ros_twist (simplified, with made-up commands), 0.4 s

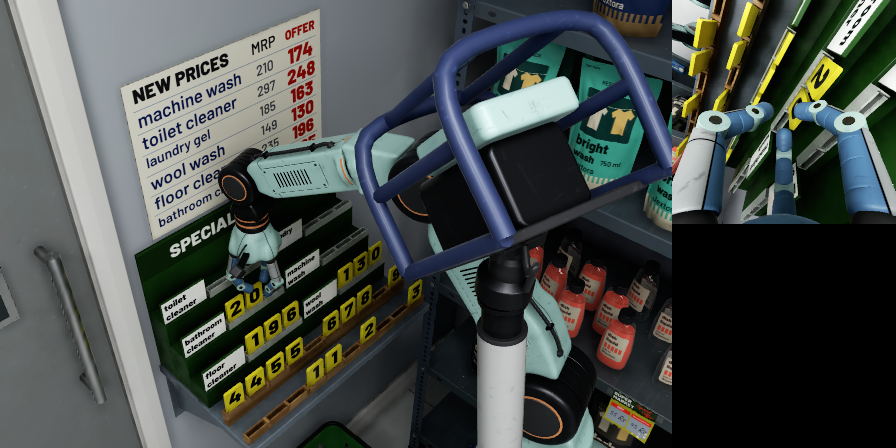R 507 102 1037, 0 -2 -100, 100 -1 0, 25, tips 0 -21 146, 18 10 147, -18 10 147. Base. Camera -254 697 1954, 54 -56 -63, -73 -69 0

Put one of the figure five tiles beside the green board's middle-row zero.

twist: {linear: {x: -0.148, y: -0.003, z: -0.116}, angular: {x: 0.04, y: 0.03, z: 0.00}}
gripper: {position: 0.026}
thumb: {thumb_x: 0.000, thumb_y: 0.000, thumb_z: 0.000}
index: {index_x: 0.000, index_y: 0.000, index_z: 0.000}
middle: {middle_x: 0.000, middle_y: 0.000, middle_z: 0.000}
cmd_vel: {linear: {x: 0.000, y: 0.000}, angular: {z: 0.000}}
